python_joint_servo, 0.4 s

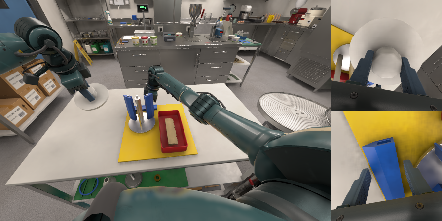R joints 66 9 -40 39 -128 88 123, 642 -141 908, 6 24 -97, -96 27 0, 54. L joints 94 28 -79 86 -100 89 155, 565 97 1107, 32 -9 -94, 94 14 30, 42. Torso joints 432. Base. Camera 107 -31 1365, 68 -27 -68, -37 -93 0
right.servo_j([1.149, 0.151, -0.696, 0.680, -2.241, 1.542, 2.143])
right.gripper.move(0.054)
left.servo_j([1.649, 0.485, -1.375, 1.503, -1.742, 1.557, 2.704])
left.gripper.move(0.042)
torso.move(0.432)
base.move(0.000, 0.000, 0.000)

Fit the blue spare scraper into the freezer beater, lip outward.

right.servo_j([1.147, 0.146, -0.699, 0.667, -2.243, 1.529, 2.138])
right.gripper.move(0.014)
left.gripper.move(0.033)
